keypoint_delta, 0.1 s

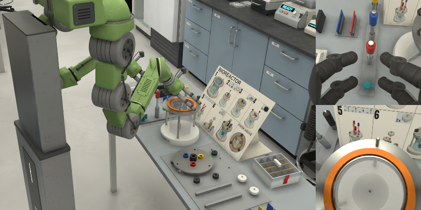R 148 840 1573, 51 77 39, 60 1 -80, 126, tips 18 -85 140, 18 87 139, -18 82 142, -18 -80 143. L -33 815 1679, 56 76 31, 48 1 -88, 27, tips 18 22 147, 18 -22 146, -18 -22 146, -18 21 146. Base. Camera 1033, 2 49 87, 100 -3 0

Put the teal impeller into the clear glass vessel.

R500475501t500503502i500497502m500501499r500498498 L500524501501499495498499503t500500500i500499500m500499500r500501500 B500500500
